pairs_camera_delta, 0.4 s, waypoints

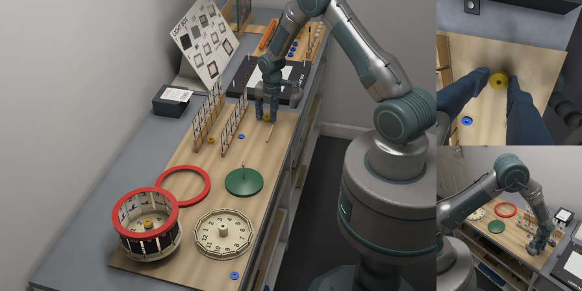R 205 -104 1855, 7 75 65, 89 25 -38, 39. Base. Camera 1175, -7 -75 -65

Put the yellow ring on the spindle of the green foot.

position x=+0 y=+0 z=-1 grip=-39 | base forward=+0 left=+0 turn_left=+0.0
